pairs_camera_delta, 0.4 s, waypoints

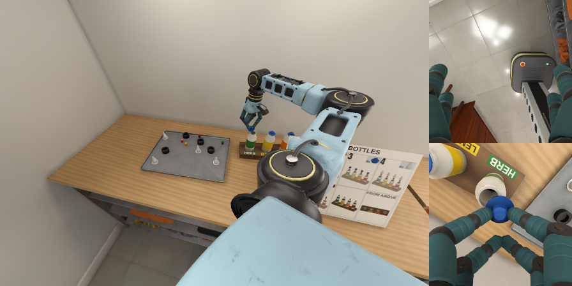R 175 -95 718, -1 72 70, -90 30 -32, 15, tips 19 -16 131, 19 15 131, -19 7 131, -19 -4 131. L -527 346 160, 0 72 70, 58 -57 58, 112, tips 19 66 131, 19 -66 131, -19 -66 131, -19 66 131. Base. Head -54 44. Camera 625, 0 -72 -70

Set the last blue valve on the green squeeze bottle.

R: position x=+16 y=+5 z=+9 rotation rx=+0.4 ry=+0.3 rz=-0.4 grip=-15 thumb thumb_x=+0 thumb_y=+10 thumb_z=-4 index index_x=+0 index_y=-15 index_z=-6 middle middle_x=+0 middle_y=-13 middle_z=-7 ring ring_x=+0 ring_y=+14 ring_z=-8 | L: position x=+0 y=+0 z=+0 | base forward=+0 left=+0 turn_left=+0.0 | head pan=+0.2 tilt=+0.0
